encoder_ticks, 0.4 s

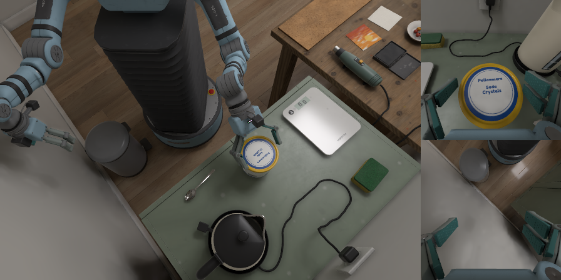R joints 70 0 45 0 -115 0, 553 -212 130, 0 0 -100, 0 100 0, 120. L joints 29 27 98 -1 -84 -143, 544 444 117, 63 44 -64, 63 -77 8, 120. Torso joints 291. Camera 796 378 874, -36 -11 -93, -9 99 -8
2842,2048,2565,2048,737,2048,120,2376,2352,3163,2042,1093,427,120,291

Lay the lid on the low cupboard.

2842,2048,2563,2048,738,2049,120,2376,2352,3162,2042,1094,427,111,291
